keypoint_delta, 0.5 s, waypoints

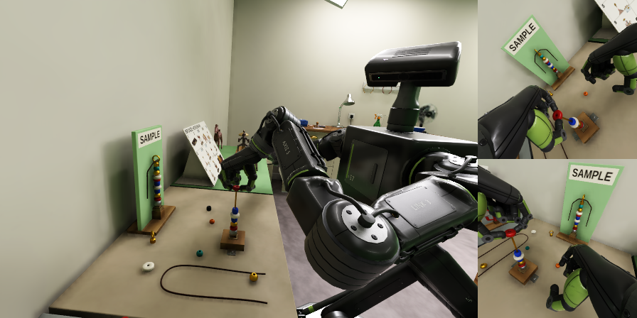R 18 298 677, 7 86 -50, -99 0 -14, 25, tips 16 19 107, 16 75 108, 6 44 74, -10 40 66, -22 39 60. L 7 243 553, -1 100 0, 96 0 -30, 8, tips 18 -30 106, 18 -62 108, 7 -45 63, -10 -42 56, -22 -42 51. Base. Camera 408, 2 26 96, 100 -6 0

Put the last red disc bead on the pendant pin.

R500500500504500500495500499t500500500i500501500m500500500r500500500l500500500 L500515500493501502509501498t500496498i501507497m500500501r500501501l500500500 B500500500
